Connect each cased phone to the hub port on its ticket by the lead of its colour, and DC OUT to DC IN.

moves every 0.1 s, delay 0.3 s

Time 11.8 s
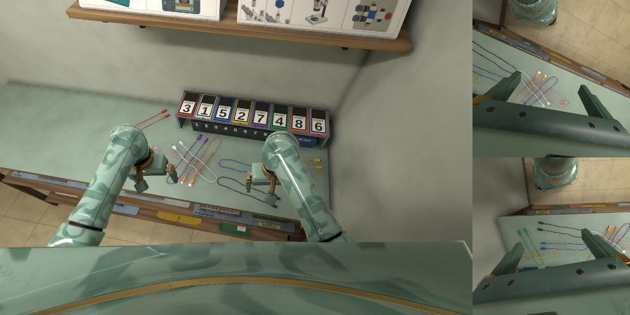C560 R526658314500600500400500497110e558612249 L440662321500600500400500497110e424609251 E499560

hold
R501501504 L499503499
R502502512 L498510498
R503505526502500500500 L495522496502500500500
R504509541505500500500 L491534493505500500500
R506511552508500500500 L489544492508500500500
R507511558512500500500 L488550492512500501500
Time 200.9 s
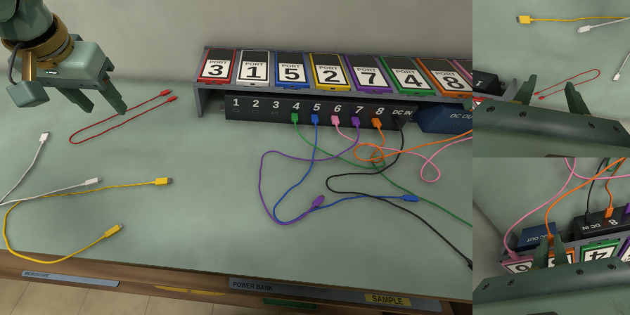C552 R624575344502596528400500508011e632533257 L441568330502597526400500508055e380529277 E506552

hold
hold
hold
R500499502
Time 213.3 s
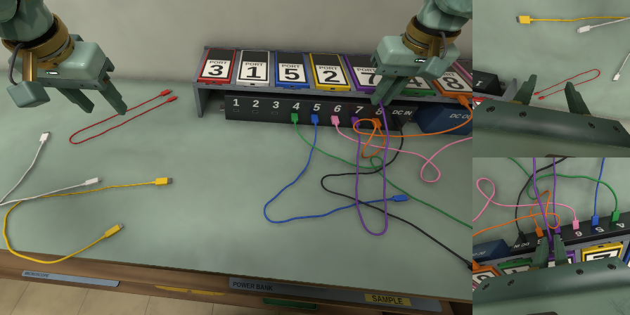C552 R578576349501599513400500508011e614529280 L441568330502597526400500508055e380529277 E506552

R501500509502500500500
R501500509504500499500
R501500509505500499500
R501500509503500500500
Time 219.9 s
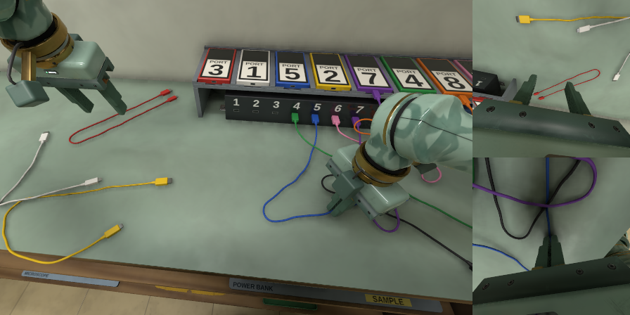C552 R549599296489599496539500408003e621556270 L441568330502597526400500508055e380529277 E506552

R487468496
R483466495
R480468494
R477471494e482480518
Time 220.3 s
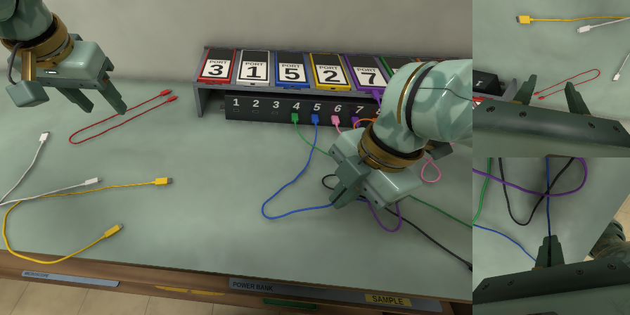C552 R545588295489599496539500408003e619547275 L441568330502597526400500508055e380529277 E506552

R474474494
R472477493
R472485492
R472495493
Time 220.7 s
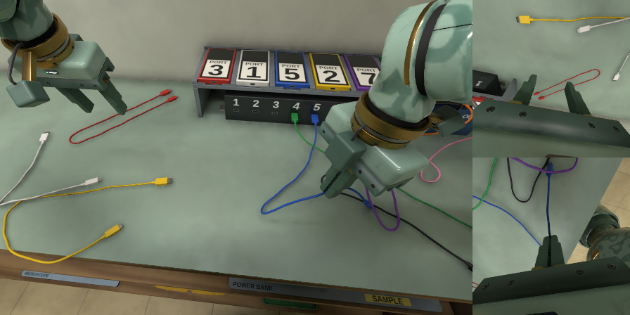C552 R535575293489599496539500408003e611537283 L441568330502597526400500508055e380529277 E506552

R473507494
R474517494
R474524494
R474527494e476524511
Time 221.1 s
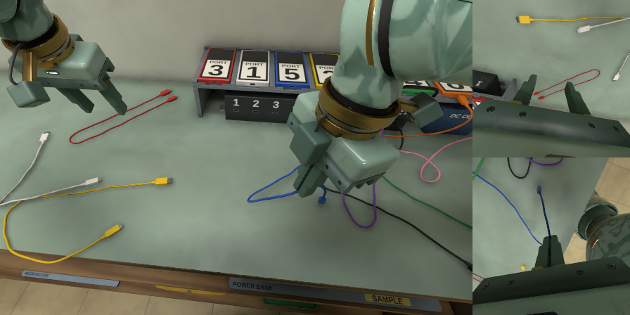C552 R522574289490599495539500408003e600532290 L441568330502597526400500508055e380529277 E506552

R474529494
R474531494
R475531495
R478529496
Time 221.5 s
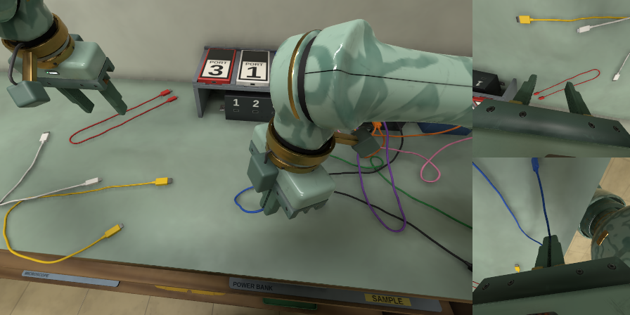C552 R510586286490599495539500408003e589542295 L441568330502597526400500508055e380529277 E506552

R485525498
R491521498
R496514499e496516498
R499507499501500500540
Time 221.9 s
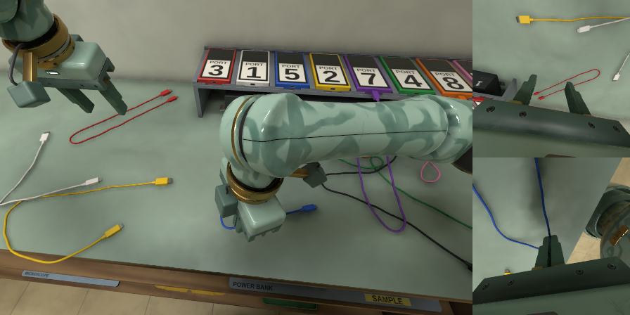C552 R502598285489599495539500408003e580551296 L441568330502597526400500508055e380529277 E506552

R500501499500500500540
R500496500500500500540
R501491500500500500517
R503487500
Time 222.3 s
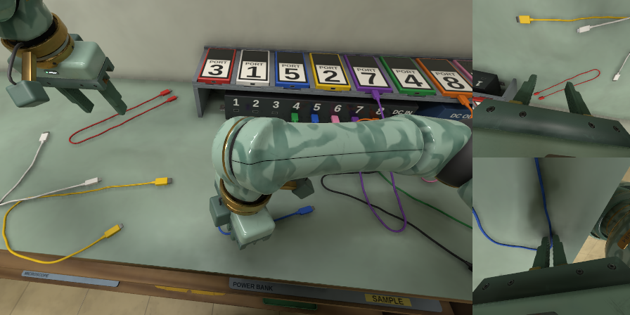C552 R501601284489599496539500408038e579555296 L441568330502597526400500508055e380529277 E506552

R505479501
R506471501
R506467501
R506469501e506477501
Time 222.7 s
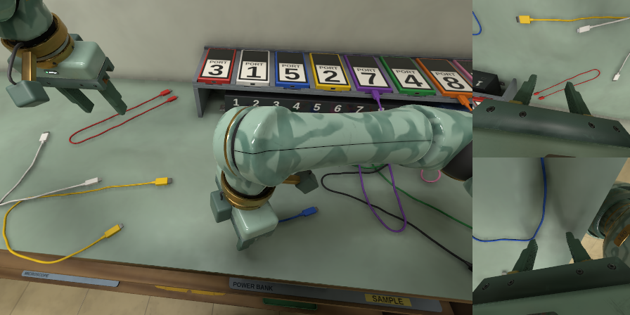C552 R503593285489599496539500408055e580550296 L441568330502597526400500508055e380529277 E506552

R505476500
R504485500500500500500
R502492500
hold
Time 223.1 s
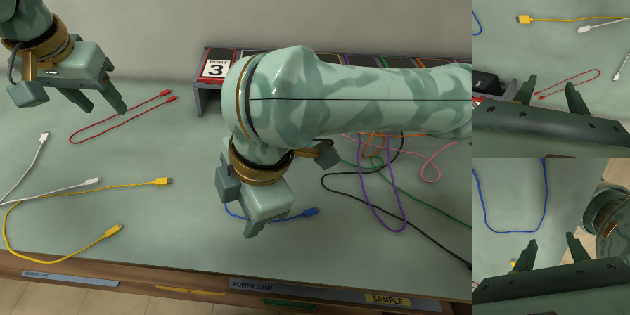C552 R505582286489599496539500408055e582540297 L441568330502597526400500508055e380529277 E506552

hold
hold
R502494500 L493500500
R505486502500502500500 L483502502500499500497
R511475504500508501500 L467505504500496500500
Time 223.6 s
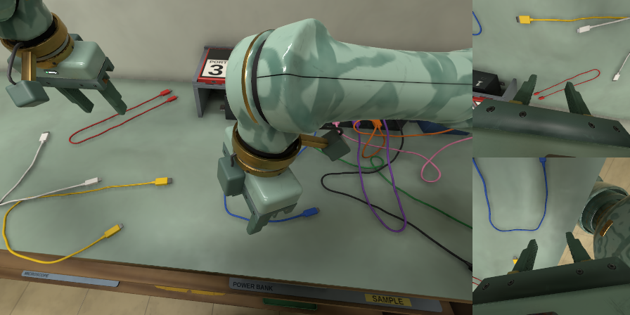C552 R505580286489599496539500408055e582538297 L441568330502597526400500508055e380529277 E506552

R516468506500515502500 L453507505500493500494
R520469508499524502500 L445509506500487500500
R522474509499531503500e527478485 L442511507500482501491
R523479510500534504500 L441514508500477501500
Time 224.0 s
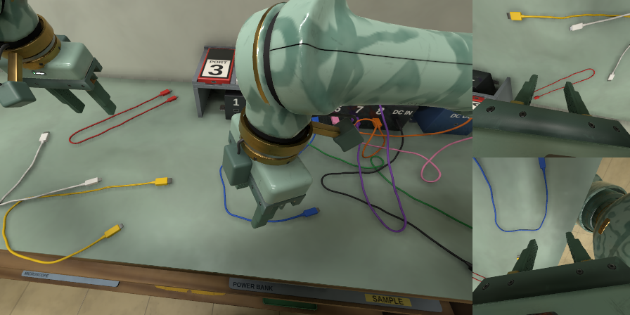C552 R509572287487599497531501405055e588529295 L431570332502597526400500504045e375532269 E506552

R522483510500534504500 L442517508500475501494
R521486510501535503500 L445521508500477501500
R520488510501535503500 L450525509501481500500
R522489510501535503500 L460527509501487500500
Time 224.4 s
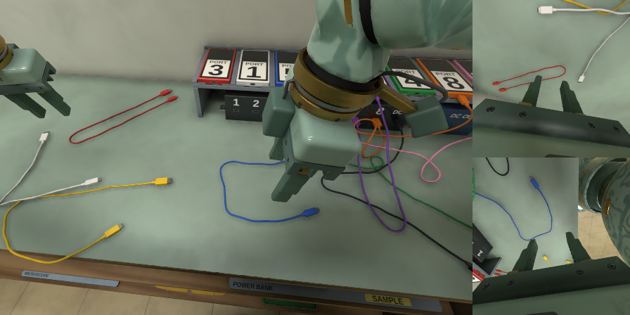C552 R518562292482598503484500401055e601520287 L405576335494597525403500475030e370535260 E506552

R524490510502534502500 L472526508500493501500
R525490511502530502500 L485519506500497501500
R525490511502525502500 L494511504501499500497
R520492508502517501500 L499505501501500500497
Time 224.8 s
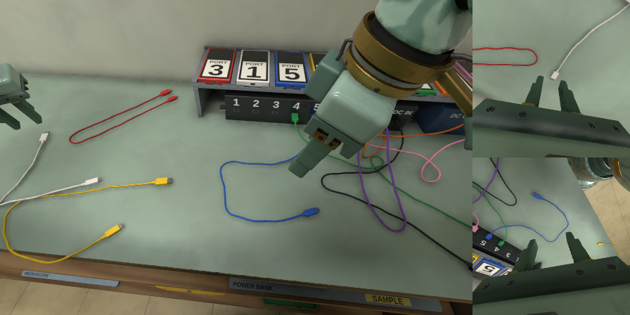C552 R528557297483597515435500424055e610512278 L385587338488597522412500452031e369538257 E506552

R514495505501509500500
hold
R502499500
L500499500
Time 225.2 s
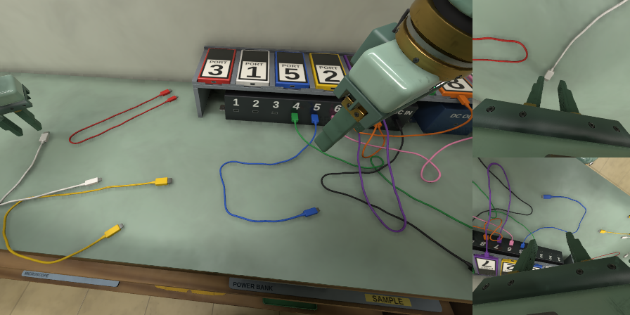C552 R537553301486596523414500449055e615509272 L382592340487597522413500451028e369538257 E506552

hold
hold
hold
hold
hold
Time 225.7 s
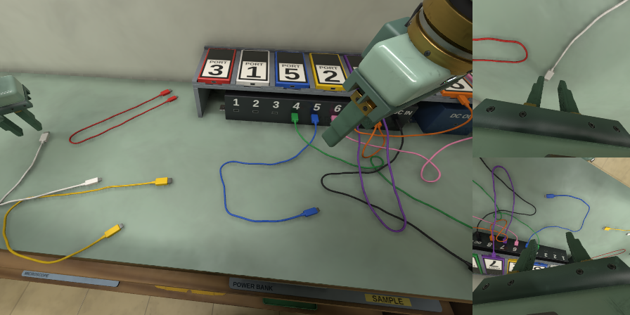C552 R538553302487596523413500450055e616509272 L382592340487597523413500451028e369538257 E506552

L501499500
hold
R500500500
L500499499
hold
L500500500
L499506502500502500500
L499514503500503500500
L498521505500502500500
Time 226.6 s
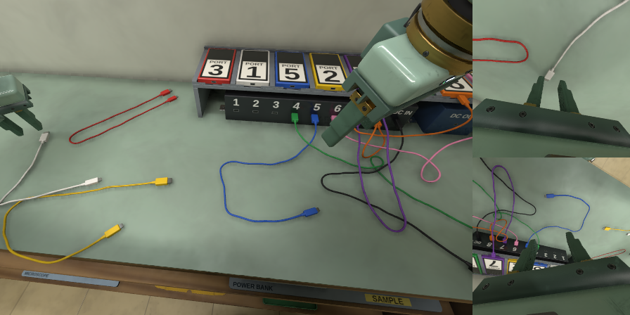C552 R538553302487596523413500450055e616509272 L382591340487597523413500451028e369538257 E506552

L498524506500502500500
L499519504
L499511502
hold
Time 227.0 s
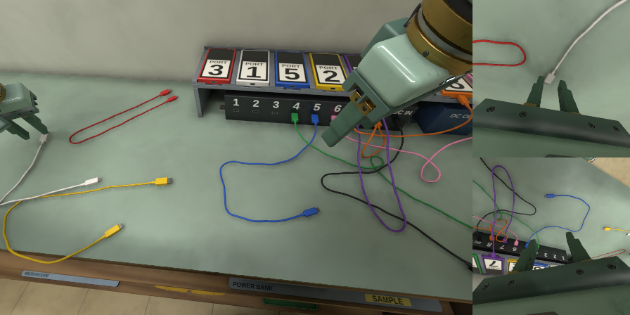C552 R538553302487596523413500450055e616509272 L381600342488597523411500454028e370540259 E506552

hold
hold
L500502500500500500473
hold
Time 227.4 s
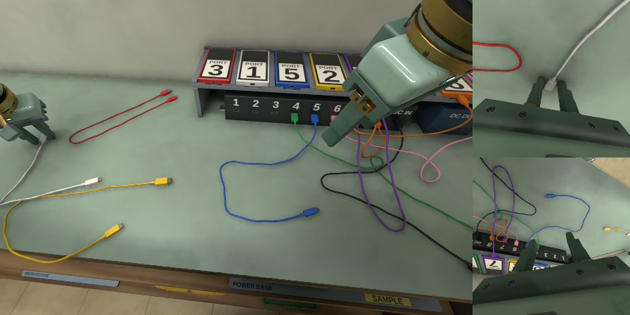C552 R538553302487596523413500450055e615509272 L381603343488597523411500455027e370541260 E506552

hold
hold
hold
hold
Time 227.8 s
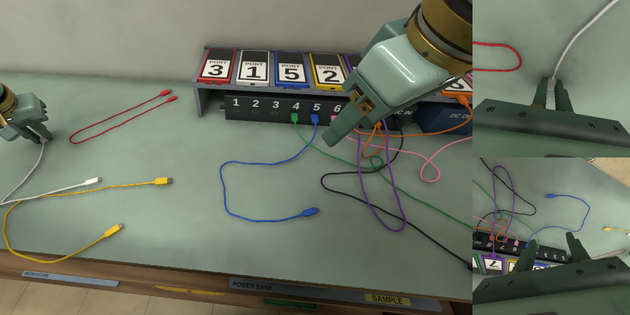C552 R538553302487596523413500450055e615509272 L381603343488597523411500455015e370541260 E506552

L504497499
L510490497500501500500
L523480495500502500500
L536475493500503500500
L546477494500504500500e504492510
L553481495499506500500
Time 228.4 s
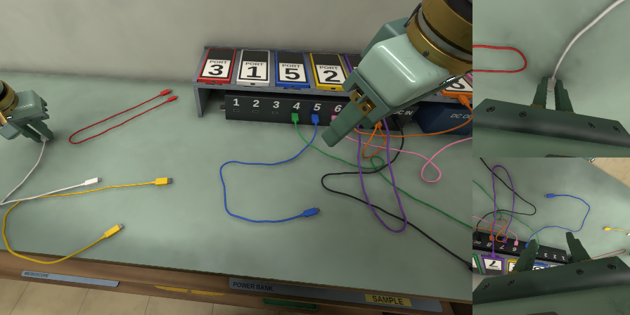C552 R538553302487596523413500450055e616509272 L386598342489597523410500456015e370540260 E506552

L557484496499509500500
L559487497499510500500
L559490498499510499500
L559492498500510499500
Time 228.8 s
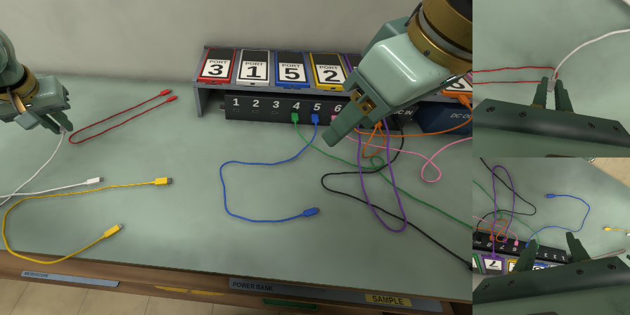C552 R538553302487596523413500450055e615509272 L409589340490597524406499465015e373537266 E506552

L559493499500511500500
L559495500499511500500
L559497501499510499500
L558497501500510499500
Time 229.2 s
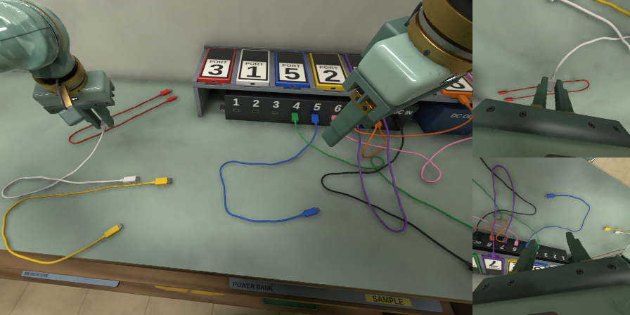C552 R538553302487596523413500450055e615509272 L435586340494597524402499480015e382536280 E506552

L558498501500510499500
L559500503500510500500
L559502505500509500500
L558504507500507499500
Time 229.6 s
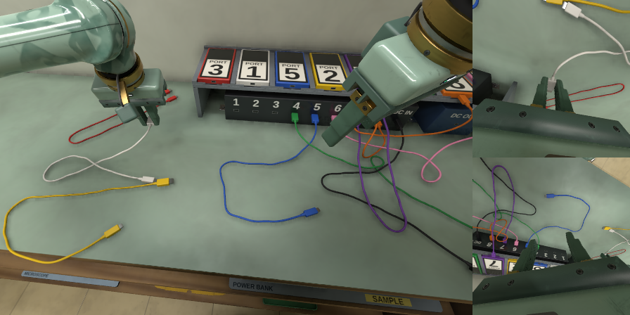C552 R538553302487596523413500450055e615509272 L461585340498597524400500495015e397534295 E506552

L555507509500505499500
L551510512501504499500
L541513514
L529513514
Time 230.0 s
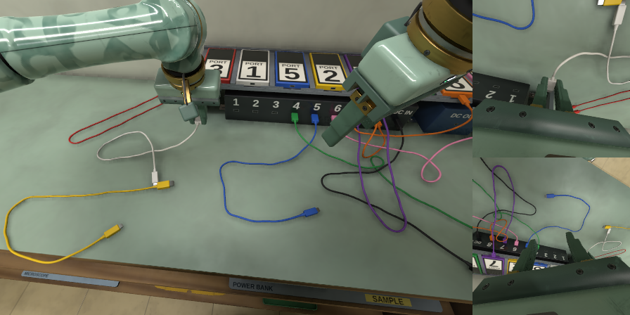C552 R538553302487596523413500450055e615509272 L487587344501597523400499506015e418535305 E506552

L516510511
L506507507
L500503504
L499500501500500500500
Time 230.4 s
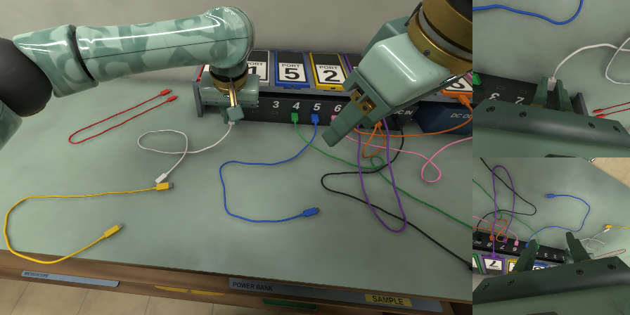C552 R538553302487596523413500450055e615509272 L501593349502597523400500508015e433538308 E506552

hold
hold
L500500503
L500501507501500500500
L500502509
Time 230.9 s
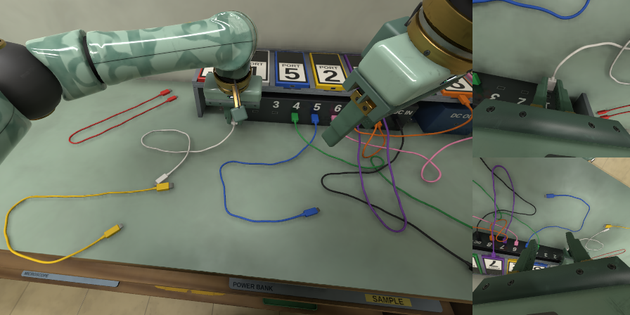C552 R538553302487596523413500450055e615509272 L501593351502597524400500509015e433539309 E506552

L500502509502500499500
L501501510
L501500511502500500500
L501500510
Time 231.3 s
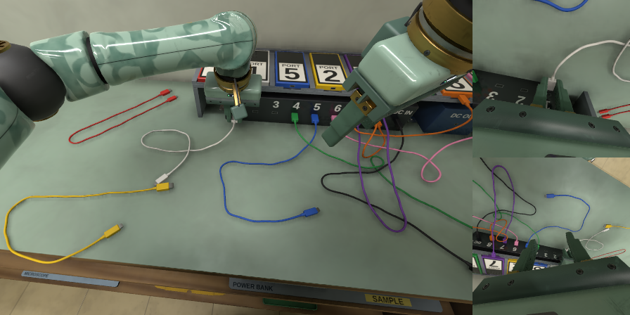C552 R538553302487596523413500450055e615509272 L501594354502597525400500508015e434540309 E506552

L500500511503500500500
L500500512505500499500
L500500511505500499500
L500500510503500500500
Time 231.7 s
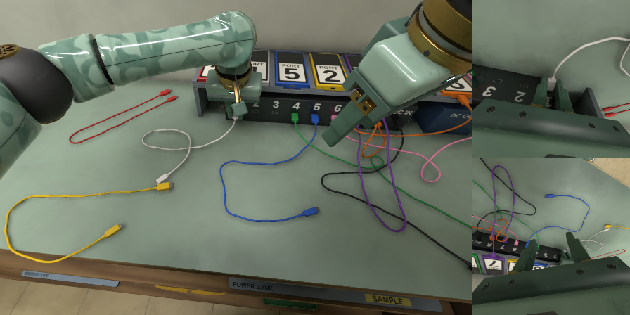C552 R538553302487596523413500450055e616509272 L502595358502597526400500509015e436541309 E506552

L500500510500500500500
L500499506499500500500
L500499503500500500500
L500499503500500500500
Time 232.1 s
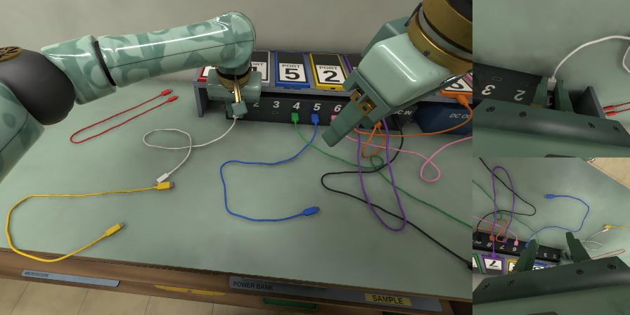C552 R538552302487596523413500450055e616509273 L502595359502596526400500509015e437541310 E506552

hold
L500500503
hold
hold
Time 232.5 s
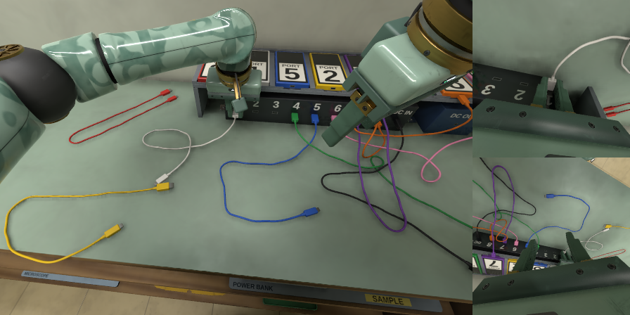C552 R538553302487596523413500450055e616509272 L502594358502597524400500509015e437541309 E506552

L500500501
L500500499
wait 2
L500500499500500500511
hold
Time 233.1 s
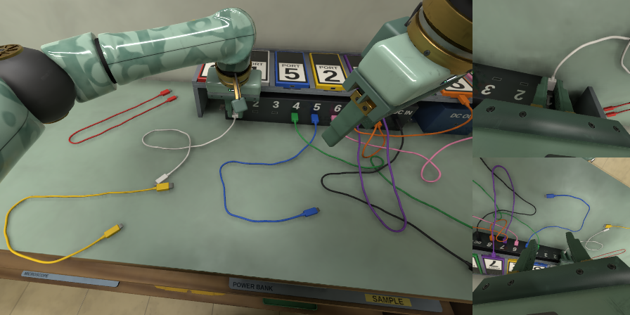C552 R538553302487596523413500450055e615509272 L501594358502597525400500509015e437541309 E506552

L499498498
L497493495
L494486491500501500500
L487478482500507500500
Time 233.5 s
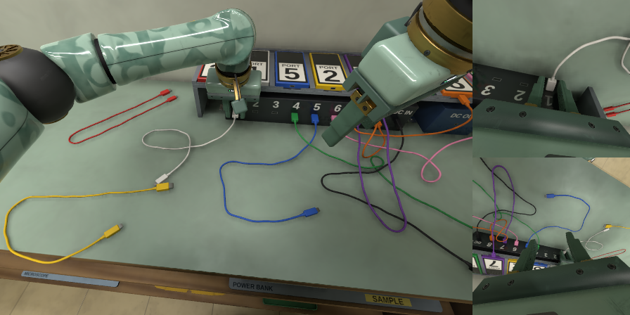C552 R538553302487596523413500450055e615509272 L501595358502597525400500509026e436541309 E506552

L479473472500514500500
L471476465500522500500
L466482461500530500500
L465488460499535500500
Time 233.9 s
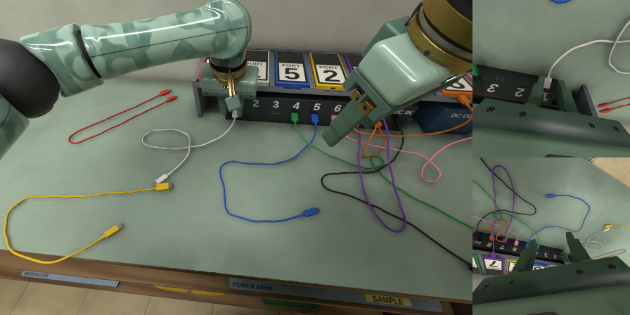C552 R538553302487596523413500450055e615509272 L496586350505597525402500520026e426536307 E506552

L465494460499537500500
L465499460500538501500
L464503459500538501500
L464508459499534500500
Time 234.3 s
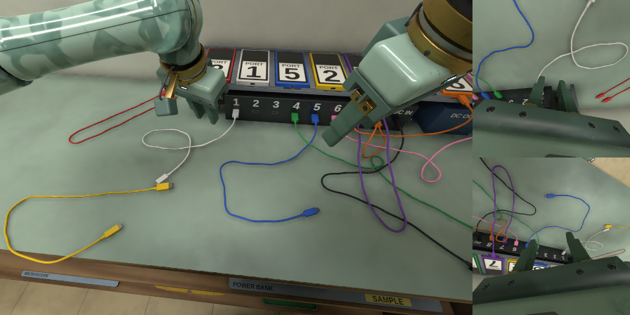C552 R538553302487596523413500450055e616509272 L481580333517597520424500565026e404538299 E506552

L465514460499529500500
L472520466499521501500
L480522475499512501500
L490517486499505500500
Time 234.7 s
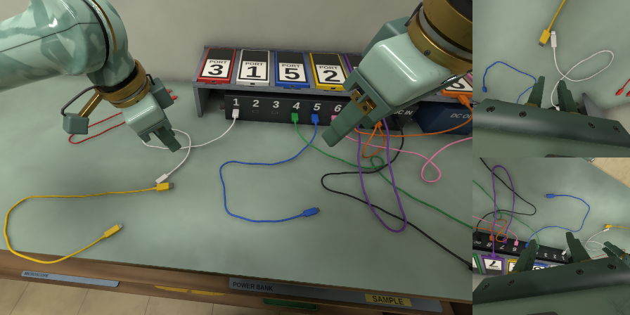C552 R538553302487596523413500450055e616509272 L468582317524596511460500592026e385543284 E506552

L496511494
L499505498
hold
hold
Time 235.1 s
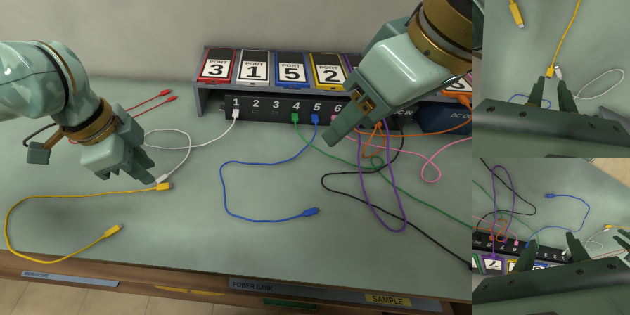C552 R538553302487596523413500450055e616509272 L461591308526596506476500597026e380547277 E506552

L504503501500501500500
L509507502500502500500
L514512503500503501500
L517517502500504501500
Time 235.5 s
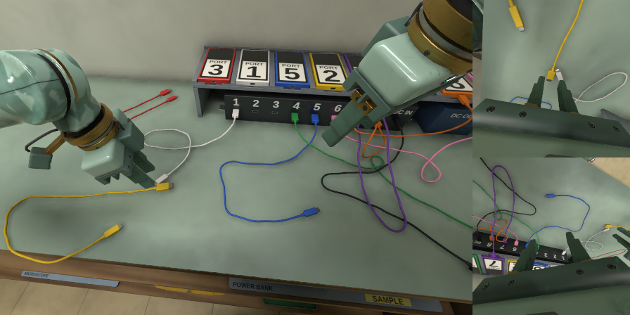C552 R538553302487596523413500450055e616509272 L461592308526597506476500597026e380547277 E506552

L515519502
L510517502
L505512500
L500508499
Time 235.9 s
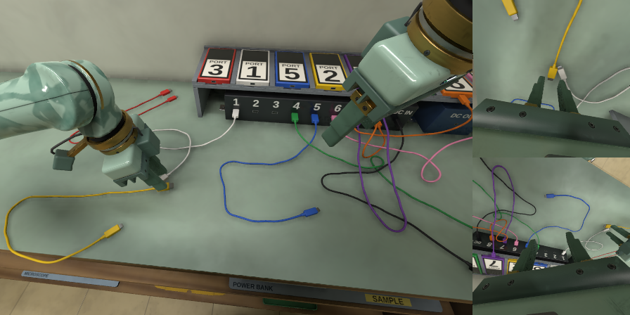C552 R538553302487596523413500450055e615509272 L467598309525597504481500598026e386552283 E506552

L494509498
L488509497
L484509496
L484509496
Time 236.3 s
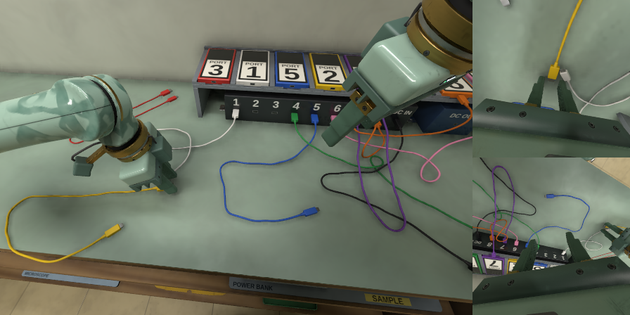C552 R538553302487596523413500450055e615509272 L469601310525597506481499598026e386554283 E506552

L486510497
L489510498498499501474
hold
hold
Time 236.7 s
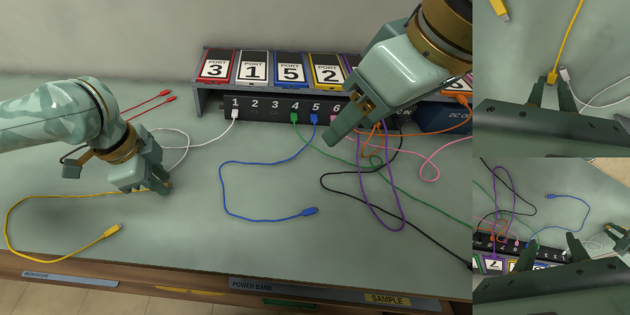C552 R538553302487596523413500450055e615509272 L464601309526596507481498598026e382553279 E506552

L496510497497500501500
hold
hold
L497504498
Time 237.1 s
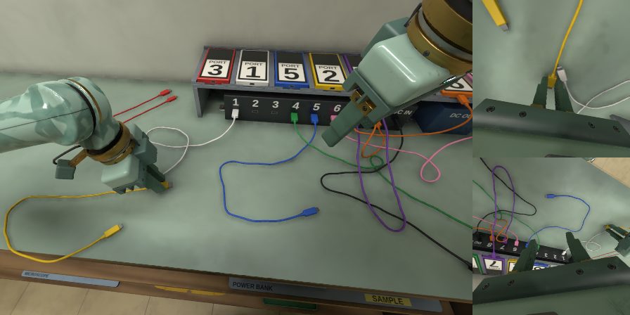C552 R538553302487596523413500450055e615509272 L463601309526596507481498598015e381552278 E506552

L500496499497497501500
L509483506498492501500
L519471513500486500500
L529470518501477500500
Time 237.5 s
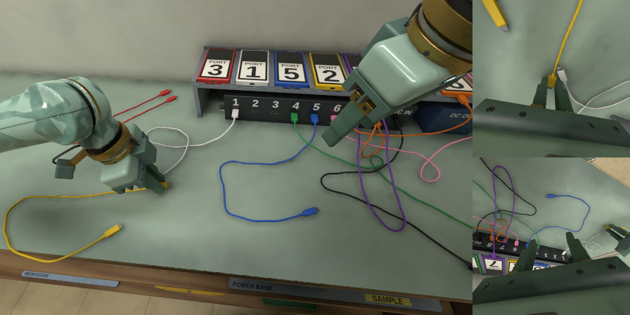C552 R538553302487596523413500450055e615509272 L463600309526596506481499598015e382552278 E506552

L535476522501470499500
L537483524501466499500
L537487524501465499500
L538491525501465499500
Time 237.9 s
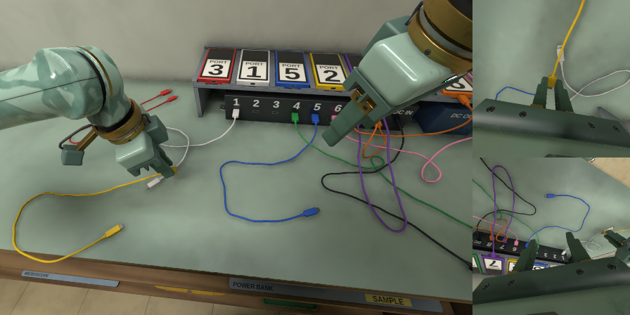C552 R538552302487596523413500450055e615509272 L475588317522597513449500586015e393545291 E506552

L539494527501465499500
L540498529501466499500e552488519
Re500502501 L540501531501469499500
L539506533501476499500
